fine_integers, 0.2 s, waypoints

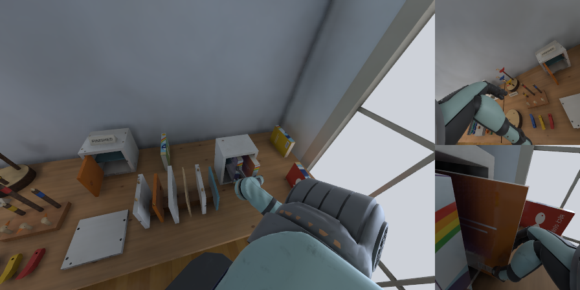R 242 -488 832, 50 -28 -82, -50 -87 -1, 38, tips 13 14 104, 18 65 106, 4 65 105. L 484 283 1242, 0 0 -100, -100 0 0, 81, tips 13 10 103, 18 -89 104, 3 -90 105. Base. Head -45 40. Camera 91 -61 1431, 50 -54 -68, -70 -71 5
24200,-48796,83213,27667,-7398,8748,3812,1270,1388,10425,1814,6463,10559,361,6457,10503,48444,28328,124151,22203,-22185,-20,8060,1268,1029,10332,1783,-8902,10427,346,-8951,10525,0,0,0,-7850,6920

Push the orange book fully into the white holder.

22366,-46991,83644,27642,-7410,8745,3790,1261,1423,10421,1810,6406,10528,365,6463,10483,48335,28375,124192,22213,-22194,-13,8060,1268,1029,10332,1783,-8902,10427,346,-8951,10525,-3,0,2,-7846,6919
